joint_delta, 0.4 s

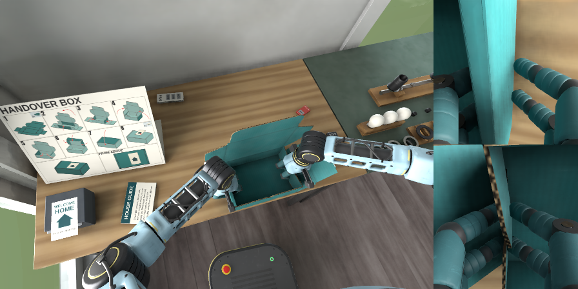R joints 51 34 -86 89 56 -72 -34, 432 -137 813, 2 -1 -100, -7 100 -1, 0, tips 19 -5 130, 19 10 131, -19 7 125, -19 -7 125. L joints 34 33 -68 94 48 -72 -31, 411 94 812, 3 -17 -99, -9 98 -17, 11, tips 19 15 130, 19 -12 129, -19 -11 130, -19 14 130. Torso joints 805. Base. Camera 221 182 1607, 41 -10 -91, -19 -98 2

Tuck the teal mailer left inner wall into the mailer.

R497496498493501502497500t500504498i500495498m500487493r500513493 L522467479485468444531507t500501501i500495501m500493501r500504501 B500500500
